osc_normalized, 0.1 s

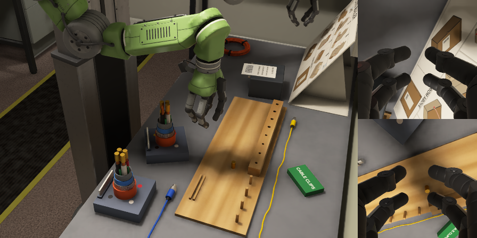R 356 -95 956, 0 0 -100, 12 99 0, 24, tips 19 -20 147, 18 20 146, -18 20 146, -18 -20 146. L 354 574 978, 0 0 -100, 82 58 0, 15, tips 18 16 147, 18 -15 147, -18 -15 147, -18 15 147. Base. Camera 794 -866 1626, -45 66 -61, 83 56 0

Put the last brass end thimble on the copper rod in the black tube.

[0.024, -0.006, -0.018, 0.004, -0.004, -0.111, 0.62, 0.000, 0.000, 0.000, 0.000, 0.000, 0.000, 0.000, 0.000, 0.000, 0.000, 0.000, 0.000, 0.000, 0.000, 0.000, 0.000, 0.000, 0.000, 0.76, 0.000, 0.000, 0.000, 0.000, 0.000, 0.000, 0.000, 0.000, 0.000, 0.000, 0.000, 0.000, 0.000, 0.000, 0.000]
